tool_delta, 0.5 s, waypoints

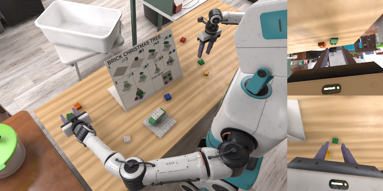R 363 920 959, 0 100 0, 87 0 50, 54. L -386 948 554, -55 50 67, -77 0 -63, 54. Base. Camera 1001, 0 82 58, 100 0 0

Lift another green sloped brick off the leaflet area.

R500500500 L516503512516500510503 B500500500
